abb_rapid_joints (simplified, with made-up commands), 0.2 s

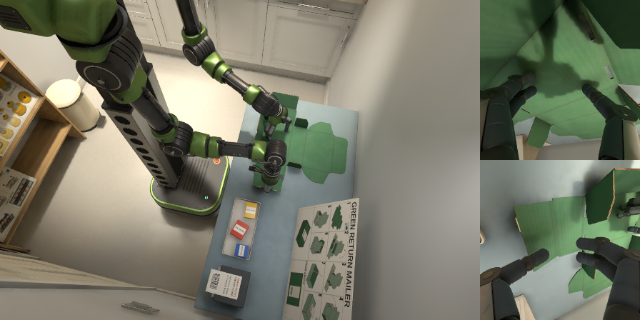R joints -4 7 88 -19 -96 -88, 506 -174 969, 0 35 -94, 0 94 35, 36, tips 0 -23 128, 12 30 131, -12 30 131. L joints -27 1 84 -36 -65 -91, 510 54 922, 17 -20 -96, 69 72 -3, 71, tips 0 44 146, 12 -45 147, -12 -44 146. Torso joints 835. Base. Camera 475 -634 2105, -8 40 -91, 98 22 1
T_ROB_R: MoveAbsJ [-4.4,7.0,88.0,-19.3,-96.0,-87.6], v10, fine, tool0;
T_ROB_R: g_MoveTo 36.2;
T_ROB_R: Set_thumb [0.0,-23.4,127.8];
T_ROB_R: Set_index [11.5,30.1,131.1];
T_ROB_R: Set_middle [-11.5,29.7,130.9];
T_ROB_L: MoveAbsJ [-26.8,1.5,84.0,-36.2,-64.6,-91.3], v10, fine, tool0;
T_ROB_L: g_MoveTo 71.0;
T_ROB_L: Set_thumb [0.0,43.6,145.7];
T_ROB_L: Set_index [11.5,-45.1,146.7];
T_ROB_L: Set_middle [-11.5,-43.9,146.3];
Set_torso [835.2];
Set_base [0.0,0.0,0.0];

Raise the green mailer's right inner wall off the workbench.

T_ROB_R: MoveAbsJ [2.0,7.5,81.0,-15.7,-87.9,-91.6], v300, fine, tool0;
T_ROB_R: g_MoveTo 42.7;
T_ROB_R: Set_thumb [0.0,-30.4,129.8];
T_ROB_R: Set_index [11.5,30.2,131.1];
T_ROB_R: Set_middle [-11.5,30.4,131.2];
T_ROB_L: MoveAbsJ [-26.7,1.7,81.7,-36.6,-63.3,-90.1], v50, fine, tool0;
T_ROB_L: g_MoveTo 56.2;
T_ROB_L: Set_thumb [0.0,37.2,146.2];
T_ROB_L: Set_index [11.5,-33.1,147.5];
T_ROB_L: Set_middle [-11.5,-43.8,146.4];
Set_torso [834.2];
Set_base [0.0,-0.2,0.0];
